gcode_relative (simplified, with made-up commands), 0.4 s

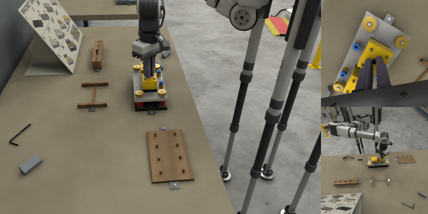R 617 169 109, 0 0 -100, 75 67 0, 8. Base. Camera 688 1062 608, -10 -81 -58, -99 11 2

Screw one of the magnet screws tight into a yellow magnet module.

G91 G1 X0.0 Y0.0 Z0.5 A0.0 B0.0 C0.0 S23.4
